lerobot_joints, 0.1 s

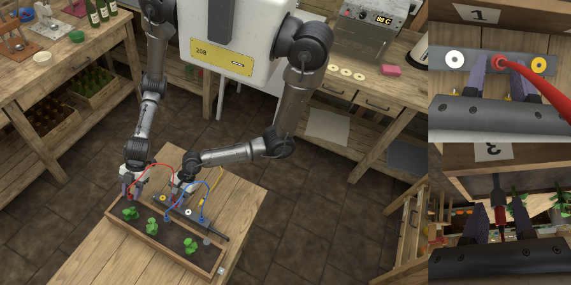R joints -4 13 -23 105 0 -63 20, 438 -162 142, 55 7 -83, -12 99 1, 36. L joints 1 5 -55 86 -26 -60 58, 355 -27 60, 58 -7 -81, -12 -99 1, 36. Torso joints 593. Base. Camera 753 290 1085, -56 -25 -79, -45 89 4
{"right_j1.pos": -4.0, "right_j2.pos": 13.3, "right_j3.pos": -22.9, "right_j4.pos": 104.8, "right_j5.pos": -0.3, "right_j6.pos": -63.4, "right_j7.pos": 20.3, "right_grip.pos": 38, "left_j1.pos": 1.5, "left_j2.pos": 5.3, "left_j3.pos": -55.0, "left_j4.pos": 85.6, "left_j5.pos": -25.6, "left_j6.pos": -59.6, "left_j7.pos": 58.2, "left_grip.pos": 38, "t1.pos": 593.1, "forward.pos": 0.0, "left.pos": 0.0, "turn_left.pos": 0.0}

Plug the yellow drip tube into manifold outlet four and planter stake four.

{"right_j1.pos": -5.8, "right_j2.pos": 13.8, "right_j3.pos": -22.8, "right_j4.pos": 106.7, "right_j5.pos": -0.7, "right_j6.pos": -63.6, "right_j7.pos": 20.6, "right_grip.pos": 38, "left_j1.pos": 0.6, "left_j2.pos": 5.7, "left_j3.pos": -55.2, "left_j4.pos": 86.6, "left_j5.pos": -26.2, "left_j6.pos": -60.0, "left_j7.pos": 58.4, "left_grip.pos": 38, "t1.pos": 593.1, "forward.pos": 0.1, "left.pos": 0.0, "turn_left.pos": 0.0}
